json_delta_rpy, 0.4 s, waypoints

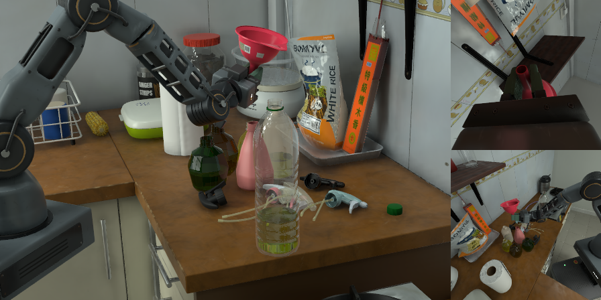R 585 -285 278, 98 -10 18, 5 96 29, 18. Camera -881 -996 674, 83 45 -34, 46 -89 -4

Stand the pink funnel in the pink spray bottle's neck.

{"arm": {"position": {"x": -8.0, "y": -6.4, "z": -67.4}, "rotation": {"roll": -16.1, "pitch": 0.0, "yaw": -2.3}, "grip": 0.01}}
